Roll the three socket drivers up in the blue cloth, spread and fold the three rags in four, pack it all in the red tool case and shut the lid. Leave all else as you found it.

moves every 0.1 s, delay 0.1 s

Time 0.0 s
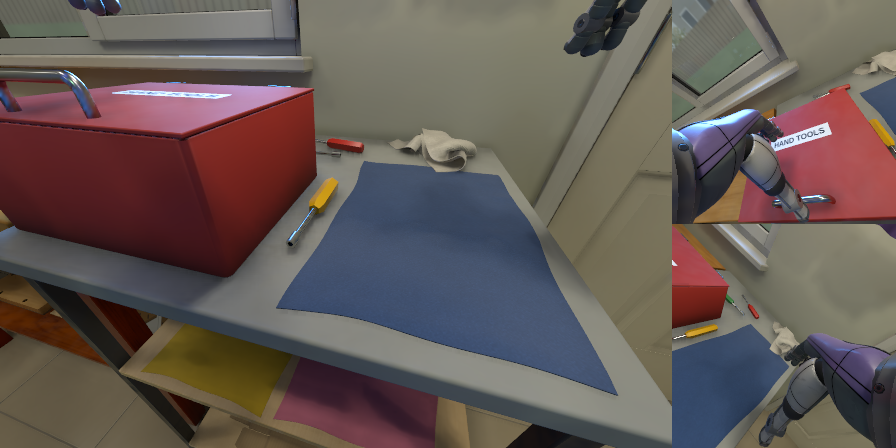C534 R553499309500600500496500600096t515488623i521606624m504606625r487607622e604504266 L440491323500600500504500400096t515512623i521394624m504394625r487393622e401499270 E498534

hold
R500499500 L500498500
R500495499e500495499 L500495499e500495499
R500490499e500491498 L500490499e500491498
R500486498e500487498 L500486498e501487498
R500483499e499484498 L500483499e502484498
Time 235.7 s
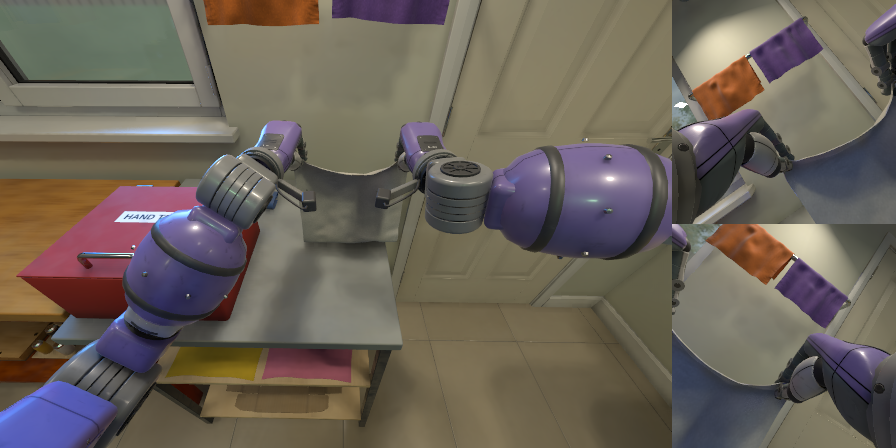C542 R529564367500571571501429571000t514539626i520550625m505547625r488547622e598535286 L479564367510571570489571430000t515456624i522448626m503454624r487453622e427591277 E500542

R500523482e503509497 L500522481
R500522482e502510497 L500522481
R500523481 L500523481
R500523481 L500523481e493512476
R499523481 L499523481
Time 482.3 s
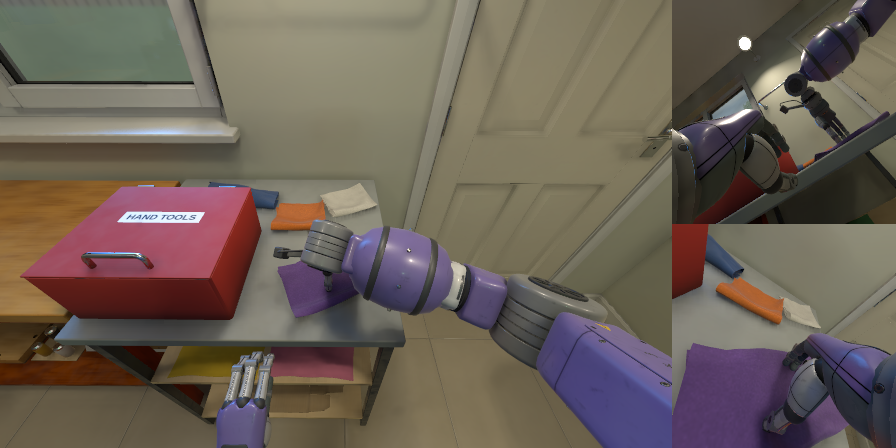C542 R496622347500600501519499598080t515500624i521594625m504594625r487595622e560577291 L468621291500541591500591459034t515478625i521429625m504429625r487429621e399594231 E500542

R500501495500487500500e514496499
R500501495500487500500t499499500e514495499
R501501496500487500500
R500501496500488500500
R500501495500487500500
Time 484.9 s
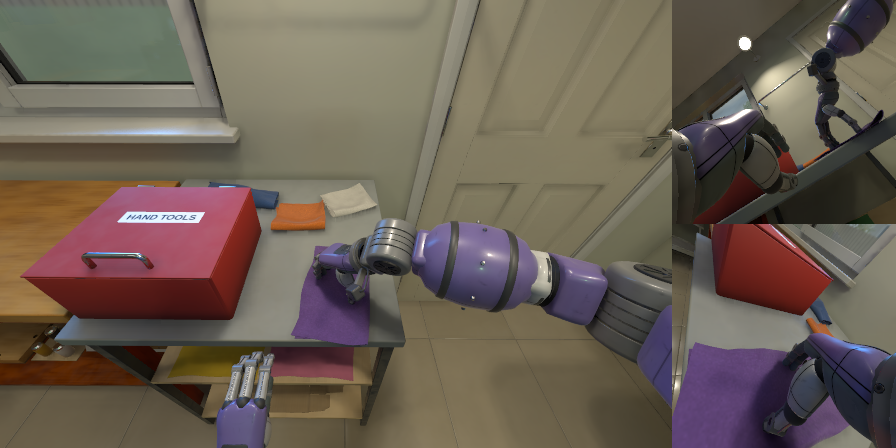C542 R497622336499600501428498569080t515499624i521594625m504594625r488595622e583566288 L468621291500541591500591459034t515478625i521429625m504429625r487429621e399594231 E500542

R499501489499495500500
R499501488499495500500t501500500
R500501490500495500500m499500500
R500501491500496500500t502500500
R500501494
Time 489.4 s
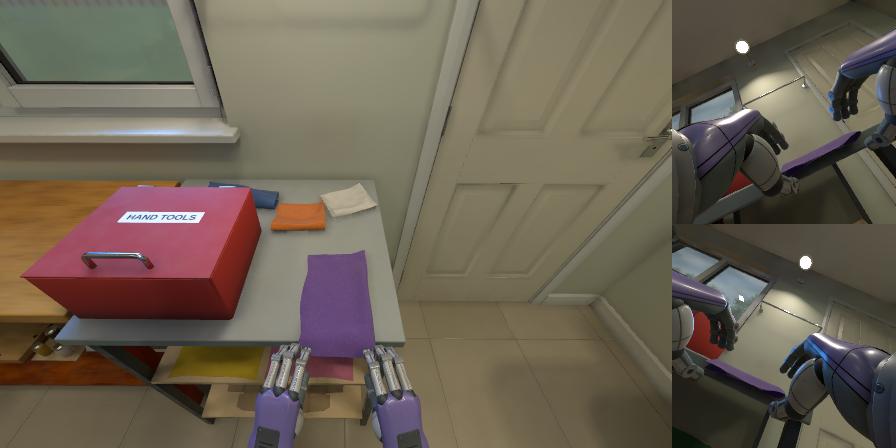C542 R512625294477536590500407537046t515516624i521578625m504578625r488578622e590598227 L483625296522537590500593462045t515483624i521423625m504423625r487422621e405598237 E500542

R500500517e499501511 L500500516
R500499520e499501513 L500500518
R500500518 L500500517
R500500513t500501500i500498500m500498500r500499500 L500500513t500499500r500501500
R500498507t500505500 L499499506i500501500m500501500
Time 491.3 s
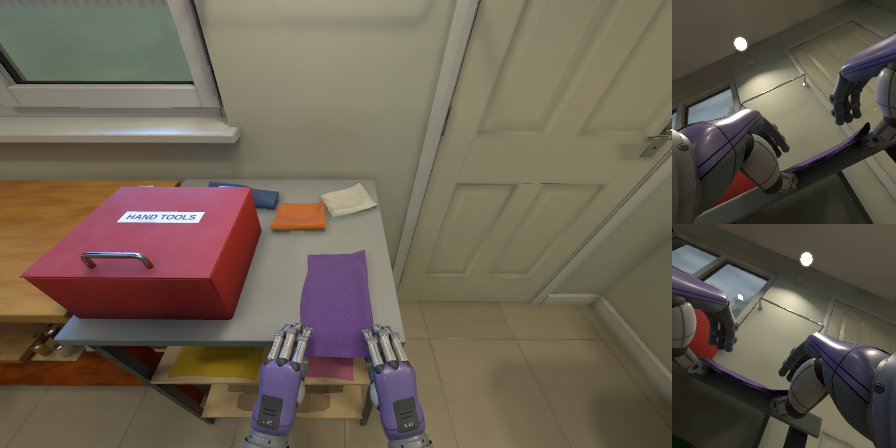C542 R512622303477537590500407538034t515522624i521571625m504571625r488572622e590598232 L483623304522537590500593462034t515477624i521429625m504429625r488428622e404597241 E500542

hold
hold
Rr500496500 Lr500504500
Rt500505499i500497499m500498499r500494500 L500500499t500495500i500503500m500502500r500506500
R500500499t500501500i500498500m500498500r500498500 Lt500499500i500501500r500502500
Rt500503500i500498500m500499500r500497500 Lt500496500i500502500r500503500
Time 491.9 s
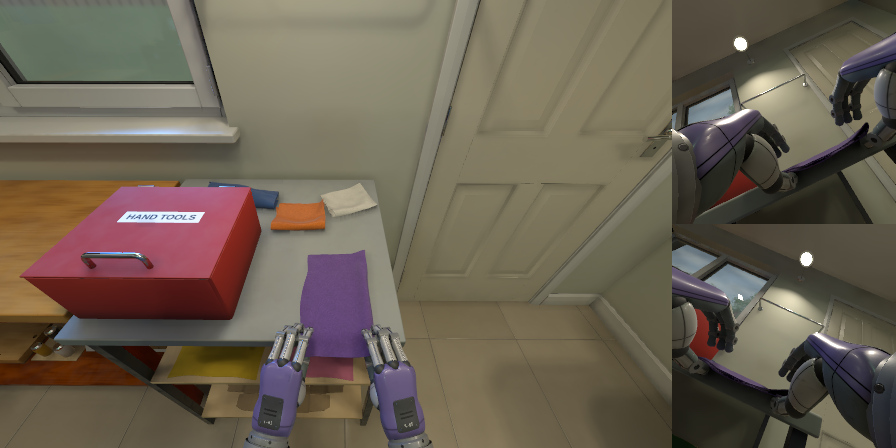C542 R512622303477537590500407538031t515524624i521570625m504571625r488567622e590598232 L483623304522537590500593462030t515475624i521430625m504430625r488432622e405597241 E500542

Rt501509498i500495499m500497499 Lt501490498i500506499m500504499r500503500
Rt500500501i501500500m500499500r500500499 Lt500498500i500501500m500501500r500501500
Rt500504500i500498500m500498500r500498500 Lt500495499i500503499m500503499r500503500
R500501500t499497501i500501501m500500501r500501500 Lt499503501i500499500m500499500r500501500
Rt500502500r500497500 L500501499t500496499i500503500m500502500r500503500
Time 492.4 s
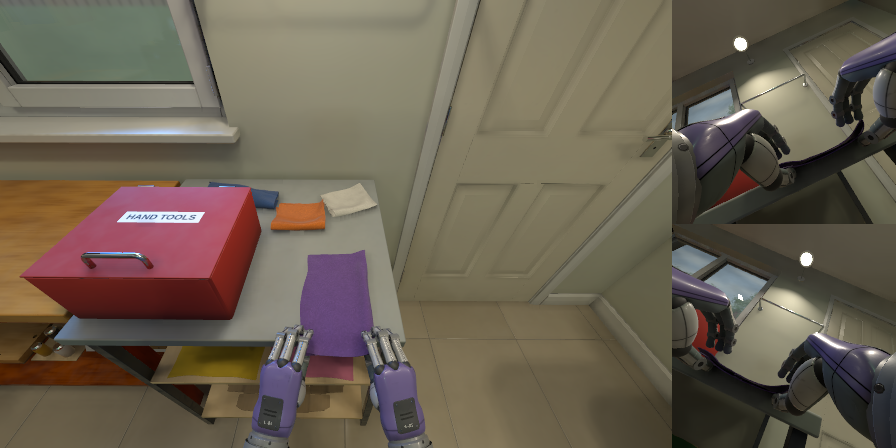C542 R512622303477537590500407538024t515528624i521567625m504568625r488566622e590598232 L483623304522537590500593462021t515470623i521434624m504433625r488435622e405597241 E500542

Rt500509498i500495499m500497499 Lt500503501i500499501m500501501r500498500
Rt500501500i500499500m500499500r500499500 Lt500498500m500501500r500501500
Rt500497501m500499500r500502500 Lt500504501i500499500r500497500
R500500499t500495501r500499500 Lt500501500r500502500
Rt500503500i500498500m500499500r500497500 Lt500496499i500503499m500502500r500504500
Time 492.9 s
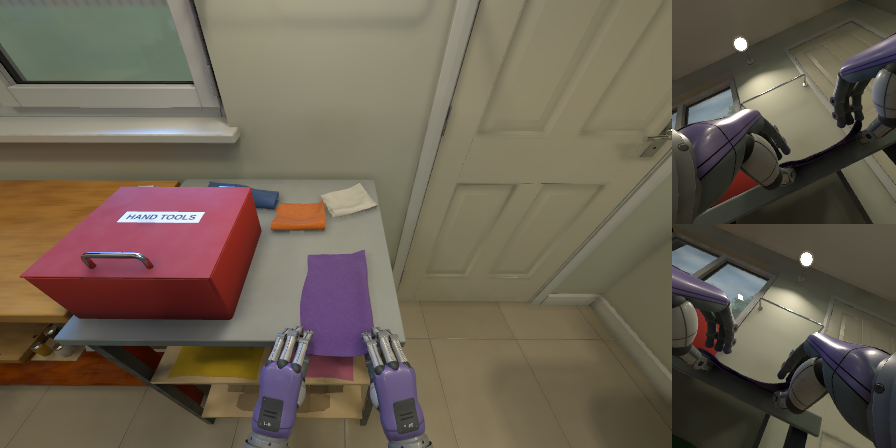C542 R512623303477537590500407538022t515529624i521566625m504567625r488565622e590598232 L483623304522537590500593462022t515471624i521434625m504434625r488435622e405597241 E500542

Rt500501500i500498500m500498500r500499500 Lt500499500i500501500m500501500r500501500
Rt500503500m500499500r500498500 Lt500498500m500500501r500501500
Rt501509497i500495498m500497499r500497500 Lt501492498i500504499m500502499r500501500
Rt500501500i500499500m500499500r500499500 Lt500501500i500500501m500502500r500499500
Rt499497501r500502500 Lt500499500i500501500m500501500r500502500
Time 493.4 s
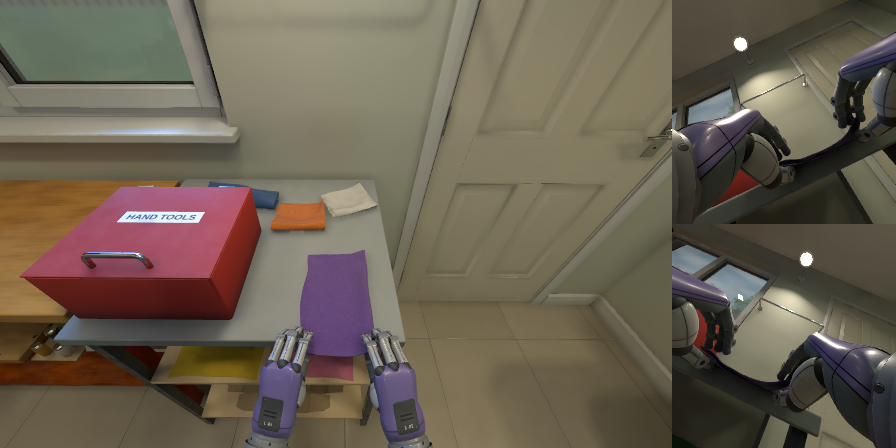C542 R512623303477537590500407538013t516535623i521562624m504564625r488561622e590598232 L483623304522537590500593462014t516465623i521437624m504436625r488438622e405597241 E500542

Ri500502501m500500501 Lt500495499i500503500m500502500r500502500
R500501500t500498500r500499500 L500500499t500500501i500503500m500503500r500501500
R500501499t500505499i500498500m500499500r500495500 Lt500499500i500502500m500501500r500503500
Rt500502500m500498500r500498500 L500501499t499504502m500501501r500499500
Rt500504499m500498499r500497500 Lt500498500i500502500m500501500r500504500
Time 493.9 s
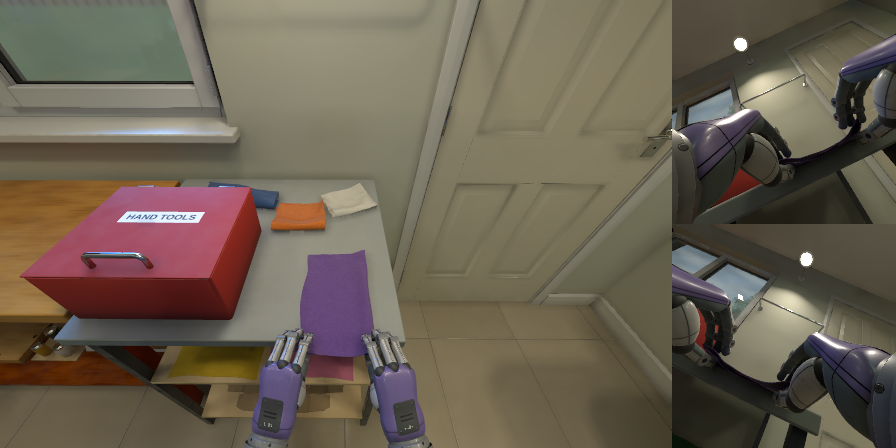C542 R512623303477537590500407538015t515533624i521562625m504564625r488560622e590598232 L483623304522537590500593462012t515465624i521439625m504438625r488440622e405597241 E500542

Rt501509497i500495498m500496498r500498500 Lt501491498i500505499m500503499
Rt500501500i500499500m500499500r500499500 Lt500501500i500500501m500501500r500499500
Rt500503499i500498499m500499500r500498500 Lt499498501i500503501m500504501r500504500
Rt499498502i500499501m500498501r500495500 Li500503501m500504501r500505500
Ri500498501m500496501 Li500506500m500505500
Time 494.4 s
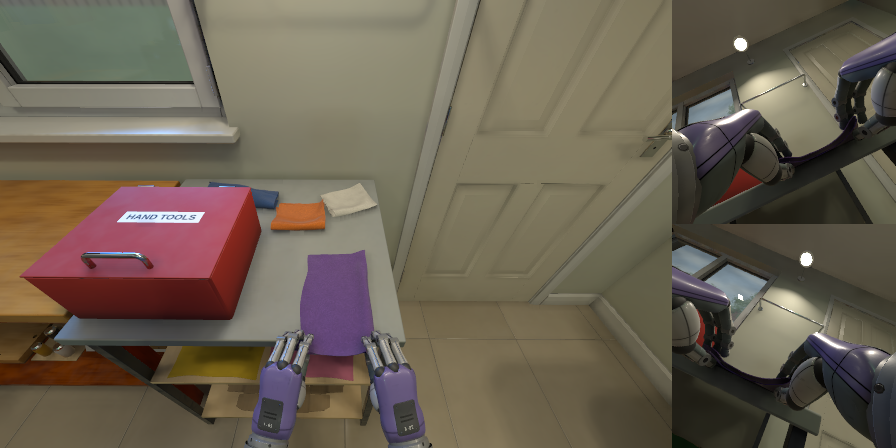C542 R512623303477537590500407538007t515538623i521559624m504561625r488558622e590598232 L483623303522537590500593462007t515463624i521442626m504441626r487443622e405597241 E500542

Rt500500502i500498501r500495500 L500500499t500495500i500507499m500506499r500506500
Rt500503500i500496500m500495500r500495500 Lt500495500i500507499m500506500r500505500
Rt500505500i500495500m500494500r500495500 Lt500494500i500507499m500505500r500506500
Rt500505500i500495500m500494500r500495500 Li500507498m500506499
Rt500504500i500495500m500494500 Lt501492497i499505498m500503498
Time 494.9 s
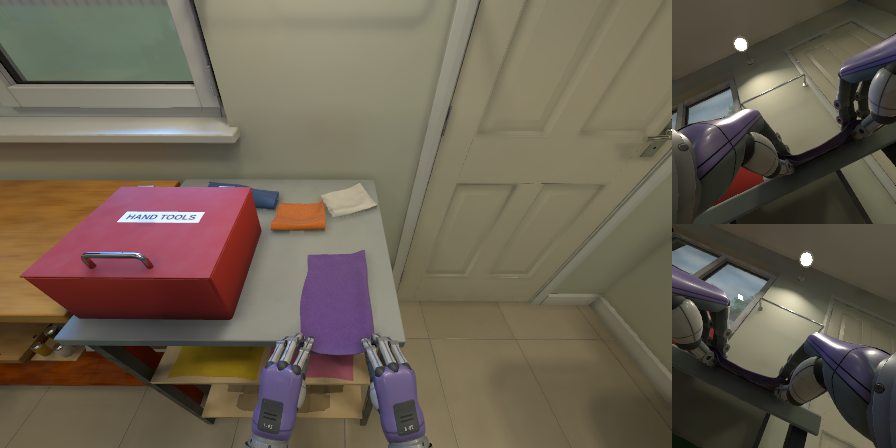C542 R512623303477537590500407538000t515539625i521555626m504554626r488550622e590598232 L483623303522537590500593462000t514462626i522447626m504447627r487452622e405597241 E500542

Rt500507500i500493499m500494500 Lt502483494i499509497m501506497
Rt500508499i500492498m500494499 Lt503475491i498512495m501507496
Rt501510497m501495498 Lt503473491i498513495m501507497
Rt502521493i498488495m501491496
Rt503528490i498484494m501490495
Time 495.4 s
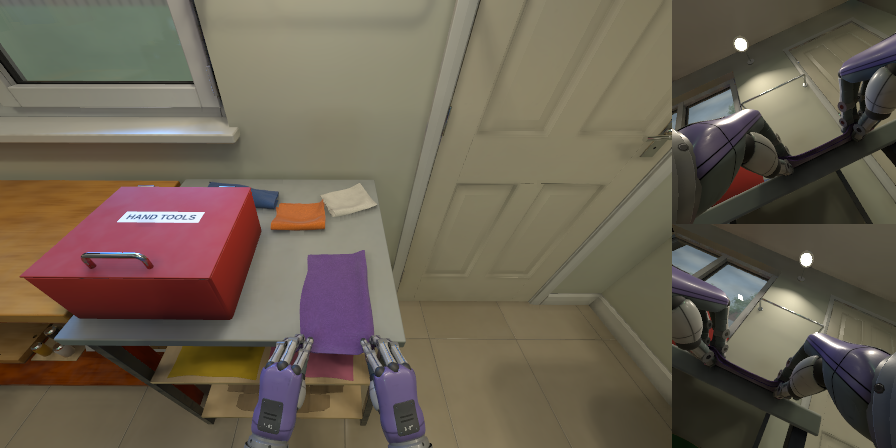C542 R512623303477537590500407538000t515538626i522552626m504551627r488547622e590598232 L483623303522537590500593462000t513462626i519448626m504449626r487453622e405597241 E500542

hold
hold
R500501499
Ri492488495 L499501500
R501502499
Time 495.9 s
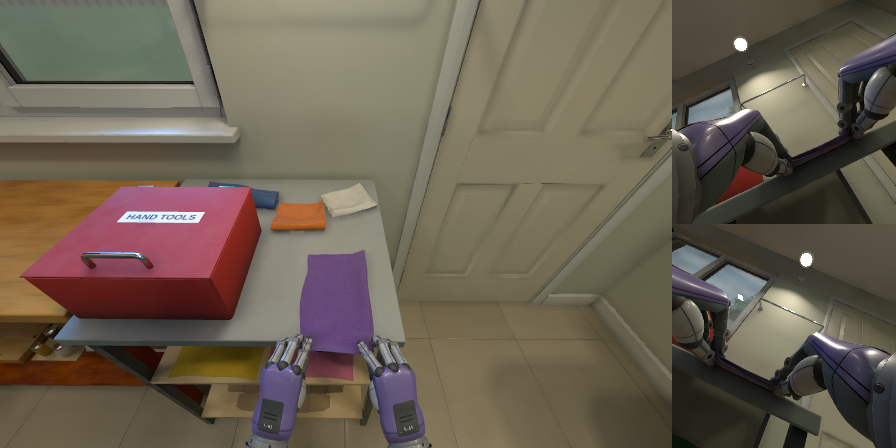C542 R512623302477537590500407538000t515541626i527549625m503551627r488547622e590598232 L483623303522537590500593462000t512461626i518447626m504449626r487453622e405597241 E500542

L499502499
Ri497485494
L499501500m500508496
hold
R501500500i503484494
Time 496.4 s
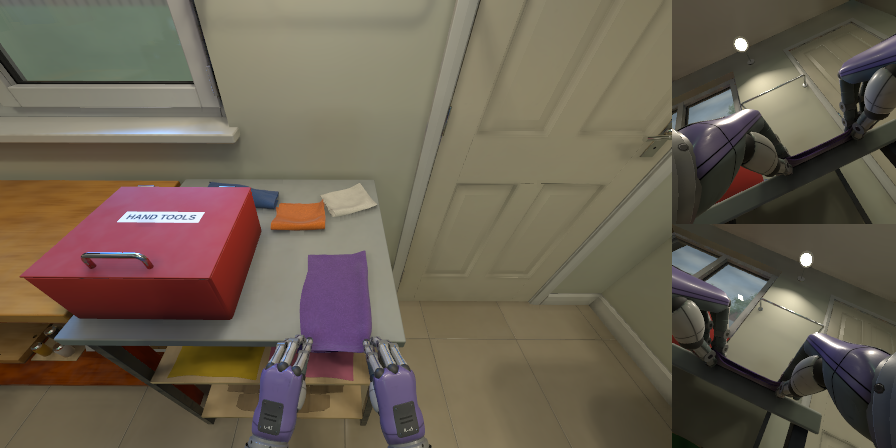C542 R512623302477537590500407538000t512541626i516552626m503551627r488547622e590598232 L484623303522536590500593463000t512461626i518447626m504448626r487453622e405598241 E500542

hold
hold
hold
hold
R500494503498500500500 L500495503498500500500
R500488507495500500500 L500488506495500500500
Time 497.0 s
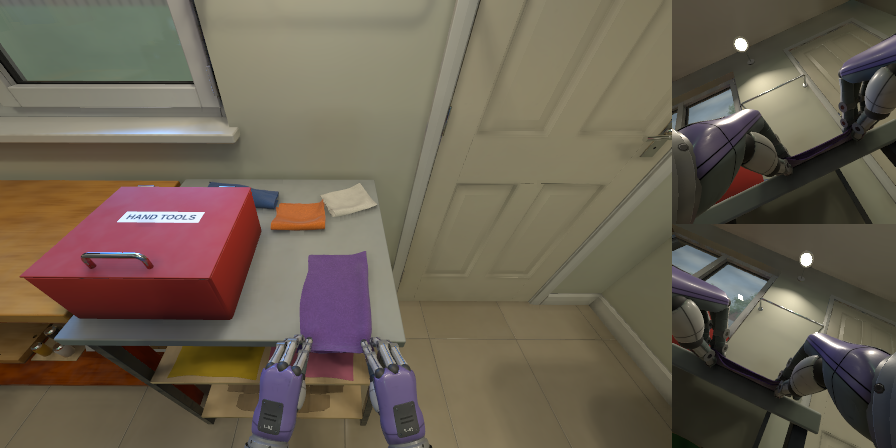C542 R512623302477537590500407538000t514540626i521552626m503550627r488547622e590598232 L483623303522536590500593463000t512461626i518447626m503449626r487453622e405598241 E500542

R500483511493500500500 L500482509493500500500e491491506
R500481513492500500500 L500481511492500500500e491491508
R500480515491500500500 L500480513490500500500
R500480515489500500500 L500479515489500500500
R500479516488500500500 L500479516488500500500
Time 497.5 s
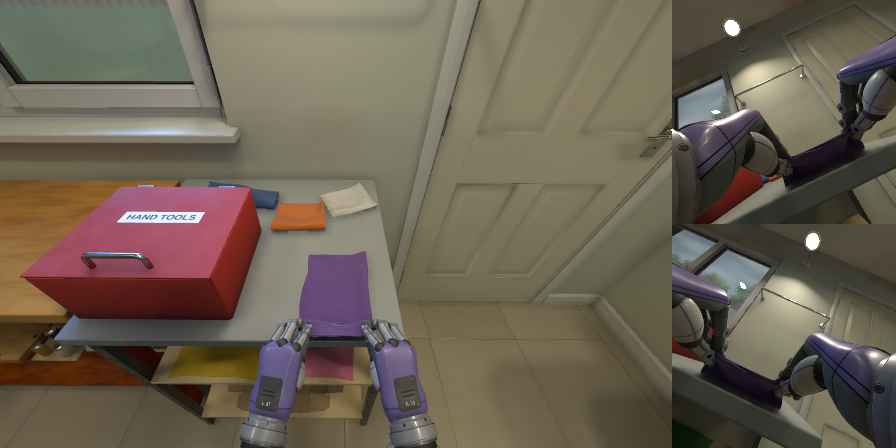C542 R512616308477548585500413549000t514540626i521552626m503550627r488547622e593596233 L483616308522548585500587451000t512461626i518447626m503449626r487453622e401594243 E500542

R500480516487500500500 L500481516488500500500
R500482515489500500500 L500482515489500500500
R500487511491500500500 L500487511491500500500
R500493506495500500500 L500493506494500500500
L500497502498500500500
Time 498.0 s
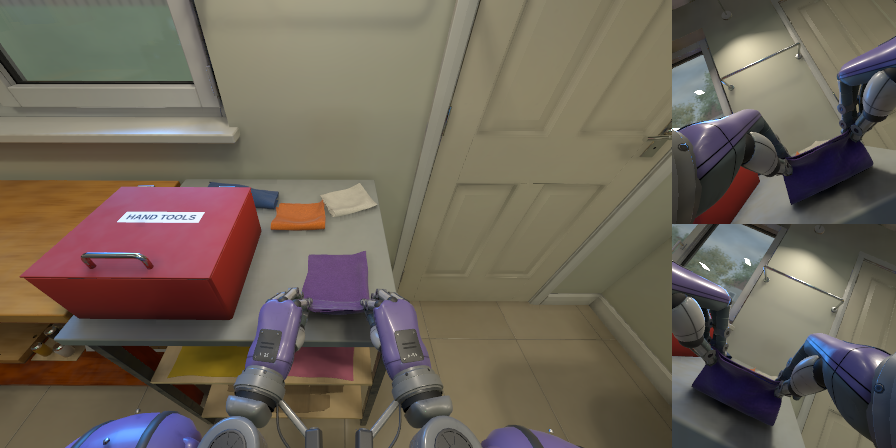C542 R512607315477564573500424566000t514540626i521552626m503550627r488547622e595594238 L484607315522564574500576435000t512461626i518447626m503449626r487453622e398590248 E500542

hold
hold
hold
hold
R501496506496500500500 L500496506496500500500
R501492512491500500500e501495517 L500493512492500500500
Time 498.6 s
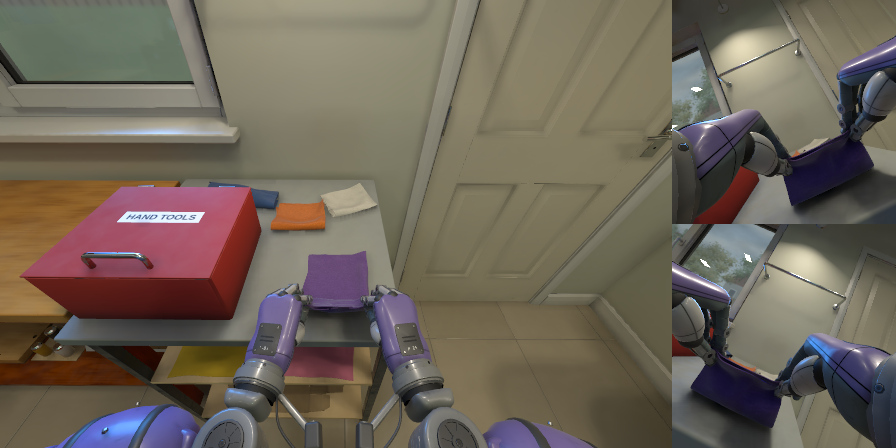C542 R512606315477565573500425567000t514540626i521552626m503550627r488547622e595593239 L484606315522565573500574433000t512461626i518448626m503449626r487453622e398590249 E500542

R501490517488500500500e500493524 L500490516488500500500e500491520
R501490519486500500500e499492527 L500490518486500500500e501489523
R501489521484500500500 L500489520485500500500e502488526
R501490521483500499500 L500490521484500500500e504487526
R500493521483500499500 L500492521483500500500e504486526
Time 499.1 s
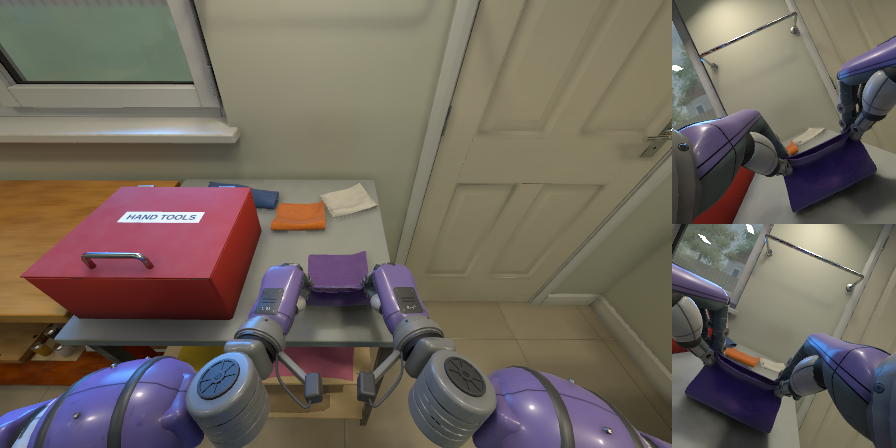C542 R512602323477579557500441581000t514540626i521552626m503550627r488547622e595590251 L484602323522579558500559419000t512461626i518448626m503449626r487453622e399586259 E500542

R500495521484500500500 L500494520483500500500
R500498519484500500500 L499498519483500500500
R500500519483500500500 L500500519483500500500
R500502518483500500500 L500503518484500500500
R501503518484500500500 L500504518484500500500
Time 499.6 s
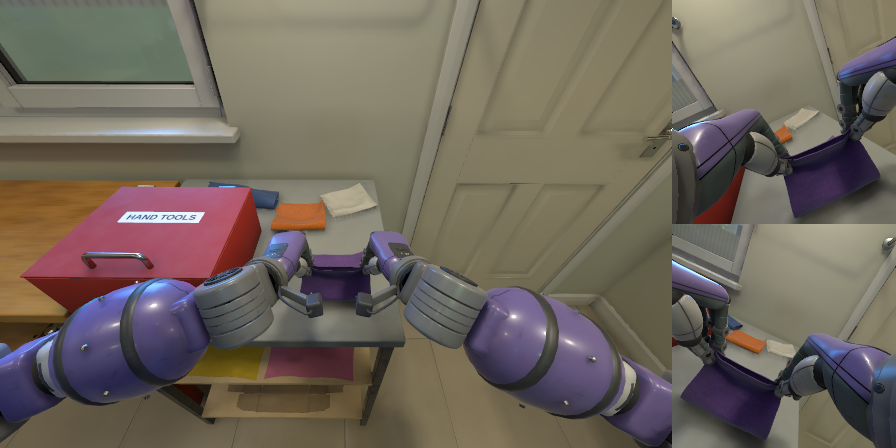C542 R512601333478592531500468595000t514540626i521552626m503550627r488547622e591585266 L484601332522592532500532405000t512461626i518448626m503449626r487453622e402579271 E500542

R500505518484500500500 L499505518483500500500
R500506519484500500500 L499505519483500500500
R500507519483500500500 L499507519484500500500e511489518
R501508519484500500500 L500508519484500500500e512489517
R501510519484500500500 L500511519484500500500e515492517
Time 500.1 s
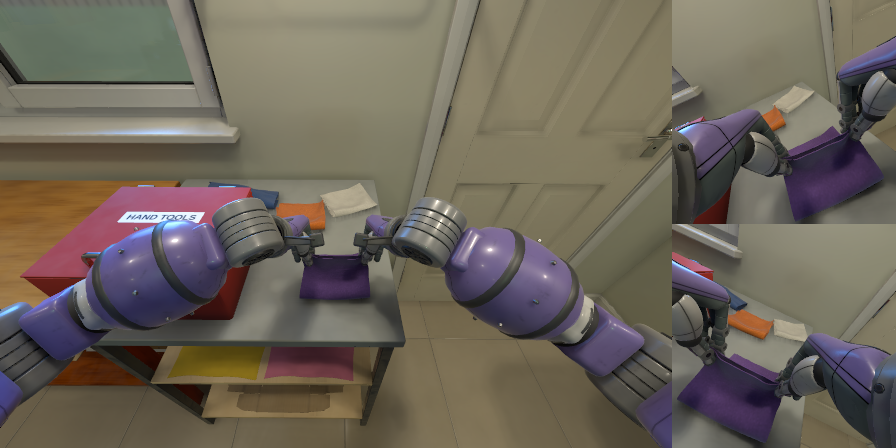C542 R512604341478597503500497600000t514540626i521552626m503550627r488547622e585580277 L484604341522597503500503400000t512461626i518448626m503449626r487453622e407574280 E500542

R500513520484500500500 L500513520484500500500e517494516
R500517521483500500500 L499518521483500500500
R500518520484500500500 L499518520484500500500
R500518516487500500500 L500517516487500500500
R500514512490500500500 L500514512490500500500
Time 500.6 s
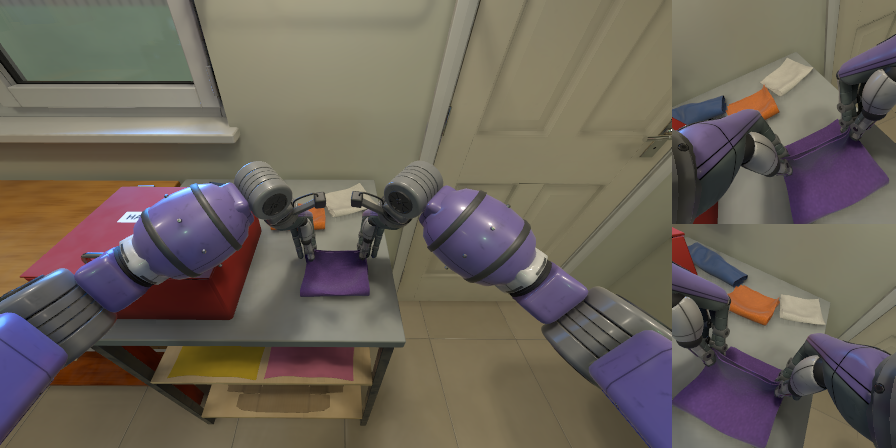C542 R512611350477594474500527596000t514540626i521552626m503550627r488547622e575576286 L484611350523594474500473404000t512461626i518448626m503449626r487453622e417571289 E500542

R500508507495500500500 L499508507
L499503503
L500500500500500500500
hold
R501500500
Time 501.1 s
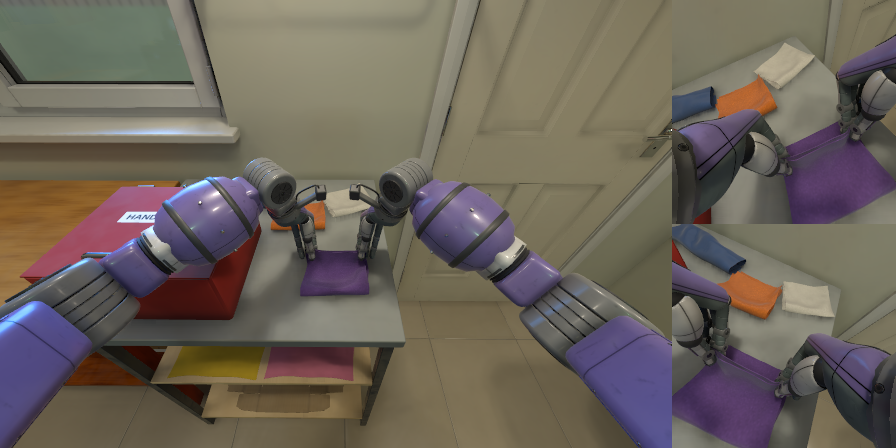C542 R512615354477591465499536593000t514540626i521552626m503550627r488547622e570575289 L484615353523591465500464407000t512461626i518448626m503449626r487453622e422570291 E500542

hold
hold
hold
R500503503498500500500 L499504503499500500500
R501506506497500500500 L499507506497500500500
R501508507496500500500 L500508507496500500500
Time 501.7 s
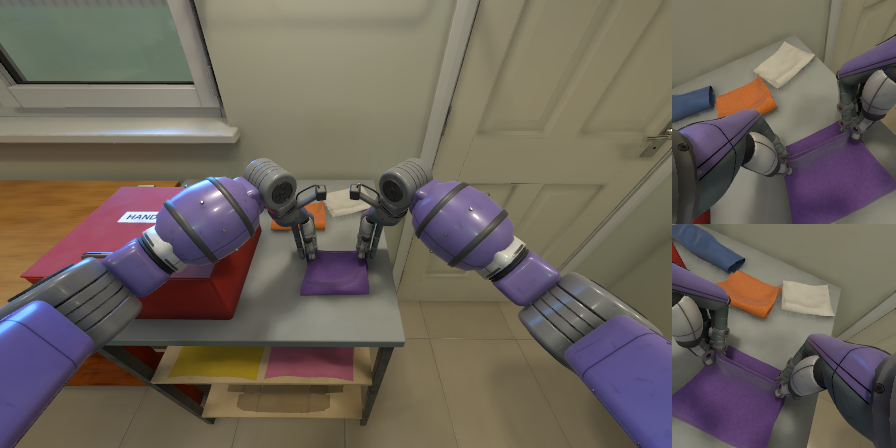C542 R512615354477590464499537593000t514540626i521552626m503550627r488547622e570575290 L484616354523591464500463407000t512461626i518448626m503449626r487453622e422570292 E500542

R501507506497500500500 L500506506497500500500
L499504504
R500501501
hold
hold
R501500500 L500500500
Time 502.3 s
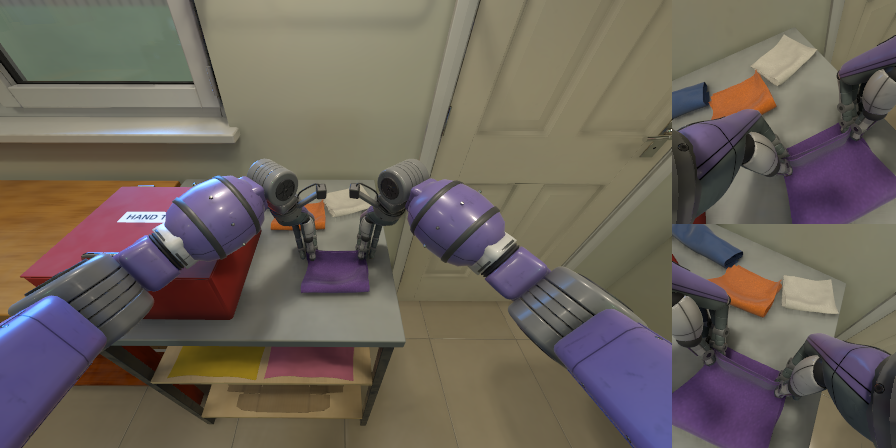C542 R512618356477589461499540592000t514540626i521552626m503550627r488547622e567574291 L484618356523589461500460408000t512461626i518448626m503449626r487453622e425570293 E500542

Rt502519493i499489495m501495496r500503500 L500500500499500500500t504482493i502510496m501504497r500497500
R501500501t501505497i500501500m501503498r500507500 Lt504494497i502500499m501497499r500493500
R501500501499500500500t500495498i500505499m501508498r500508500 Lt503503498i502492500m501493499r500489500
Rt500493499i500506499m501508499r500507500 Lt502504499i501494499m500493499r500490500
Rt500493499i499505499m500507500r500506500 Lt501506500i501495499m500494500
Ri500503500m500503500 Lt500503500m500498500
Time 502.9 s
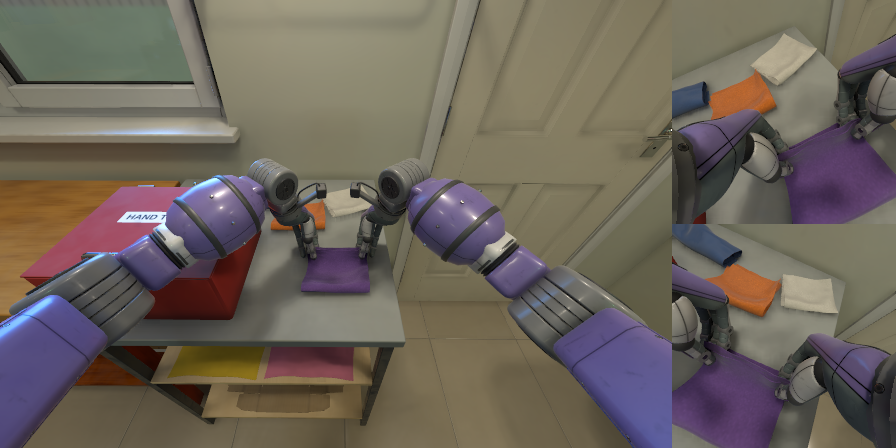C542 R513618356477589460499541591004t515538624i521556626m504557625r488555622e567574291 L484618356523589460500459409005t515462624i521442626m504443625r487443622e426570293 E500542

R499500500t500499500m499500500 Lt500501500i499500500
Rt500497500i500502500m500503500r500505500 Lt500503500i500497500m500498500r500497500
Rt500496501i500504500m500505501r500506500 L500500501t500505500i500496500m500495500r500495500
Rt500496500m500504500
Rm500502500
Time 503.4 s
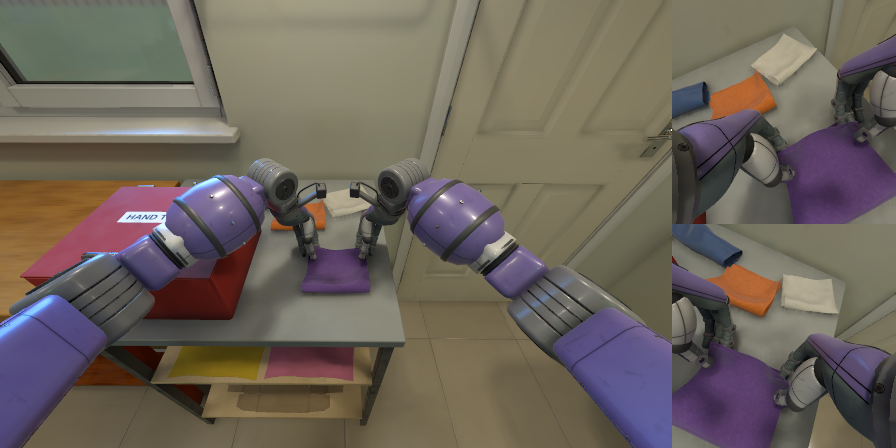C542 R513618356477589460499541591014t515532624i521561625m504562625r488562622e567574291 L484618356523589460500459409014t515468624i521438625m504439625r487438622e426570293 E500542

hold
hold
Rt500497500i500503500m500503500r500502500 Lt500503500i500497500m500497500r500497500
R500500501t500495500i500505500m500505500r500505500 Lt500505500i500495500m500496500r500495500
Rr500504500 L500500501
R500500501
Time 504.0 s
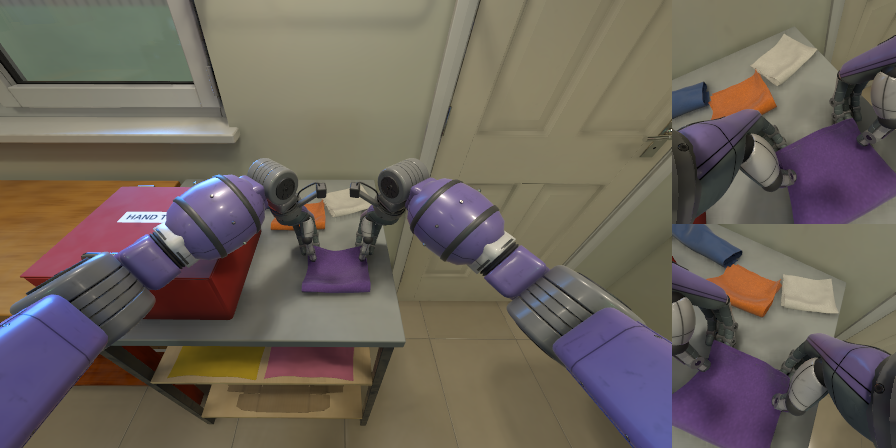C542 R513618357477589460499541591025t515527624i521567626m504567625r488568622e567574292 L484618356523589460500459409026t515473624i521433625m504433625r487432622e426570293 E500542

Rt500498500i500502500m500502500r500502500 Lt500503500i500497500m500497500r500497500
R500500501t500498500i500502500m500502500r500502500 Lr500498500
L500500501
R500500502501500500500 L500500502501500500500
R500499503 L500500503
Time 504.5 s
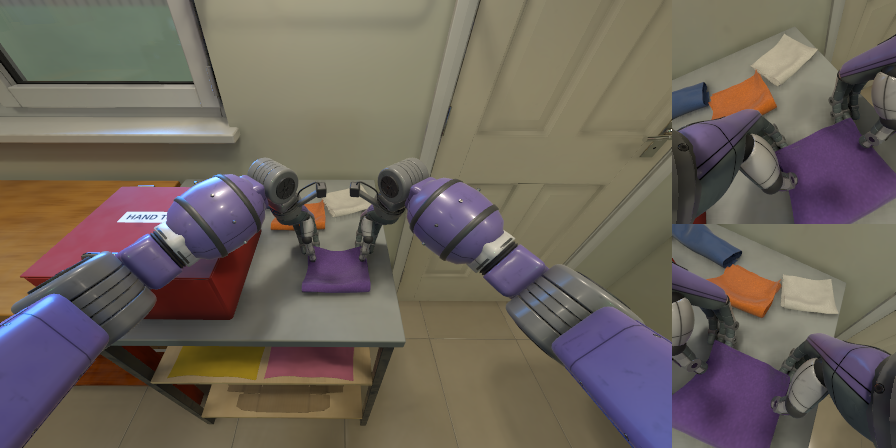C542 R513618357477589460499541591031t514524624i521570626m504570625r488571622e566574292 L484618357523589460500459409032t515477624i521429625m504429625r487429622e426570294 E500542

R500499504502500500500 L500499504502500500500
R500498505504500500500 L500498505504500500500
R500497506506500500500 L500496506506500500500
R500493506507500500500e507498499 L500493506507500500500
R500489506509500500500 L500489506509500500500
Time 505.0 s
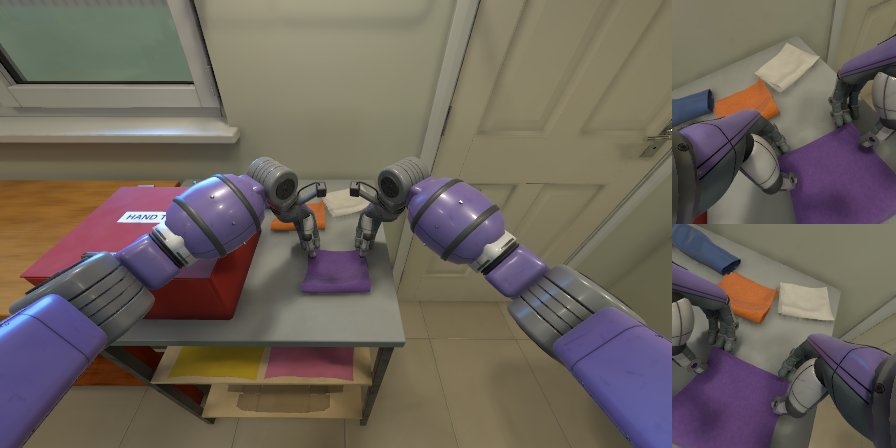C542 R513617360477591466499535594032t514524624i521570626m504570625r488571622e567574292 L484617359523591466500465406033t515477624i521429625m504429625r487429622e425569293 E500542

R500485505511500500500 L500486505511500501500
R501482500511500499500 L497482500511500501500
R502478495510500498500 L495478496511500502500
R504474491509500497500 L491474492511500503500
R505473490508499496500 L490473490511500503500e479491493
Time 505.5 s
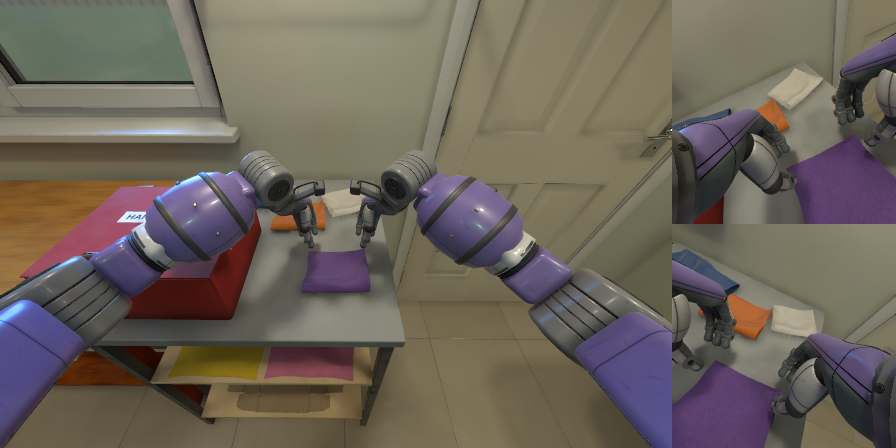C542 R513607360479596483500517599032t514524624i521570626m504570625r488571622e572573290 L482608360521597485500484401033t515477624i521429625m504429625r487429622e420569291 E500542

R505475490507499496500 L489475489509500503500e480491494
R504480491506500497500 L491479491506501503500
R503489494 L495489495503501502500
hold
hold
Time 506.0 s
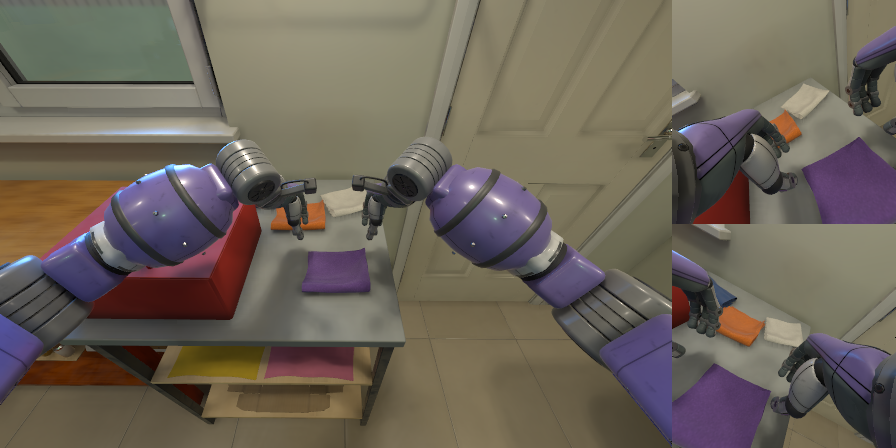C542 R516597357484599493500507600032t514524624i521570626m504570625r488571622e578571288 L478597357516599497500497400033t515477624i521429625m504429625r487429622e411566289 E500542

hold
hold
hold
R499494504500500499500t501497500i500502500m500503500r500503500 L498490495501500501500t500501500i500499500m500499500r500499500
R498489507500501499500i500503500 L497479490501500502500t500502500i500498500m500498500r500498500
R498484510501502498500t500494500i500506500m500506500r500506500 L495469486501500502500
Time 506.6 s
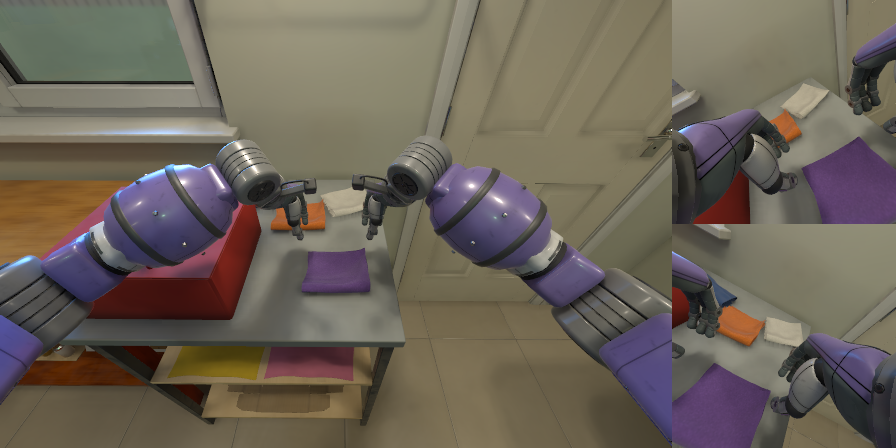C542 R515597357485599493500507600033t515523624i521571626m504571625r488571622e577571289 L478596356516599497500497400033t515477624i521429625m504429625r487429622e411565288 E500542

R498482511501502498500t500498500i500502500m500502500r500502500 L494466484501500502500t500503500i500498500m500498500r500497500
R498480513501502497500t500493500i500506500m500506500r500506500 L493464481502500503500
R498480513500502497500t500498500i500502500m500502500r500502500 L492463479501500503500i500498500m500498500
R498481513500503497500t500493500i500507500m500507500r500507500 L491464479500500503500
R498481513501503497500t500498500i500502500m500502500r500502500 L490466478500500503500e490480500
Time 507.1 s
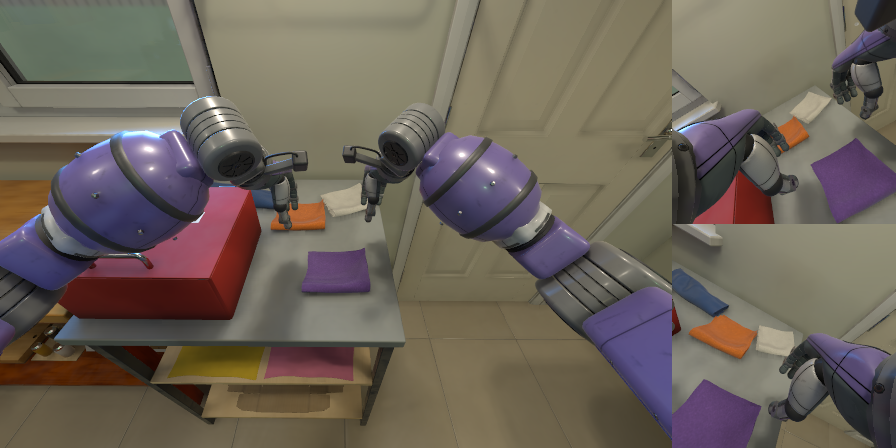C542 R515587363489599494504506600046t515516624i521577626m504578625r488578622e572565294 L474579347511599500500500400039t515480624i521426625m504426625r487425622e407559289 E500542

R498482513501503497500t500493500i500507500m500506500r500507500 L488469476500501503500
R498482513501503497500t500498500i500501500m500501500r500501500 L486471474499502503500
R497482514501503497500t500493500i500506500m500506500r500506500 L483471471498503504500e485477494
R497482514501503496500t500498500i500501500m500502500r500501500 L480471469498503504500e477466488
R497483513500503496500t500493500i500507500m500507500r500507500 L479472469498504504500e473462483
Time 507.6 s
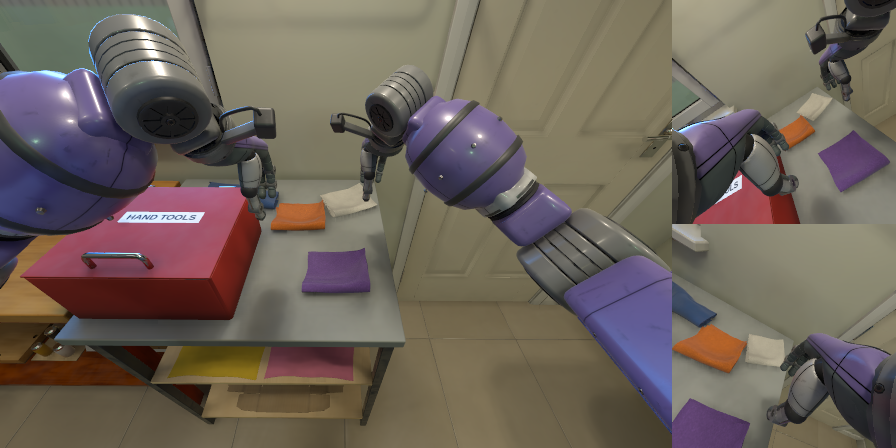C542 R514578370493600496510505599058t515510624i521583626m504583625r487584622e565557300 L467562334506600500498500400040t515480624i521425625m504425625r487425622e400549287 E500542

R498484512500503496500t500498500i500502500m500502500r500502500 L479475470498504503500e477469481
R499487511501503497500t500493500i500507500m500507500r500507500 L483480475498504502500e484479484
R499490509501502498500t500490500i500510500m500510500r500510500 L487485481498503502500e486485486
R500497505t500489500i500511500m500511500r500511500 L493493489
hold
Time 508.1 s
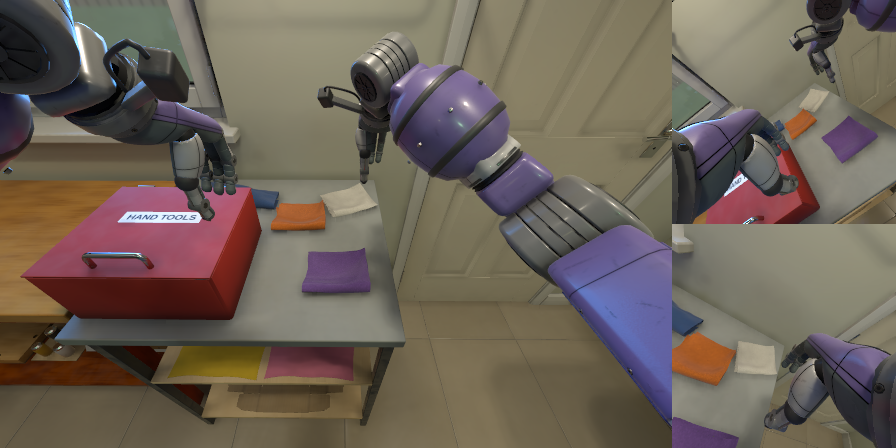C542 R513571376499600496515504599076t515501624i521593626m504592625r487593622e559550303 L457551320500600497492497400040t515480624i521425625m504425625r487425622e390535279 E500542

R500500500 L500500500
L500500501
hold
hold
B501501500
B501503500
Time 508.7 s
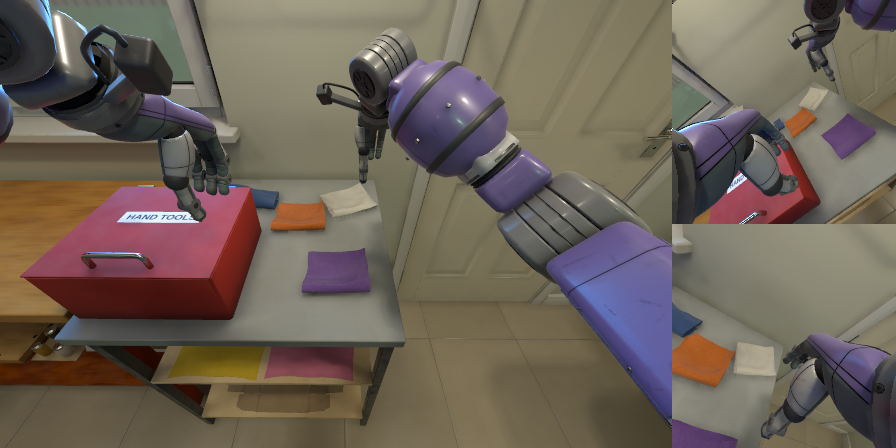C542 R513570377499600497515503599091t515494624i521600626m504599625r487600622e558549303 L457550319500600496492496400040t515480624i521425625m504425625r487425622e389534278 E500542

B503507500
B504511500
B506515500
B507519500
B508522500
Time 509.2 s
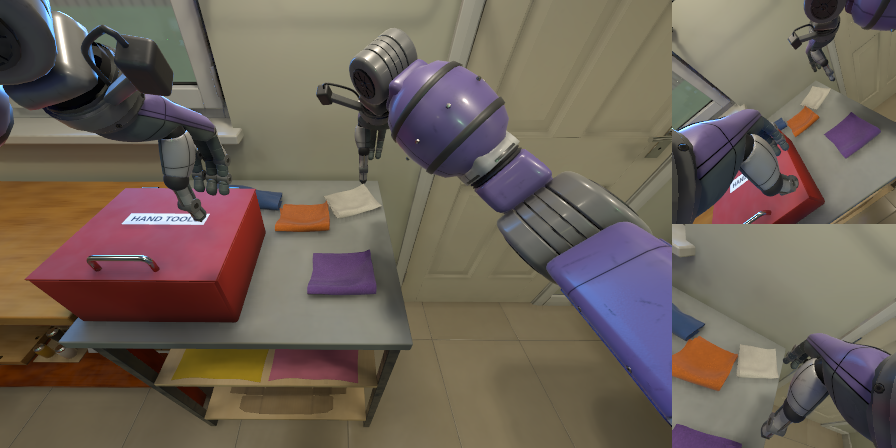C542 R513570377499600497515503599091t515494624i521600626m504599625r487600622e558549303 L457550319500600496492496400040t515480624i521425625m504425625r487425622e389534278 E500542

B509525500
B511528500
B512531500
B512533500
B513536500
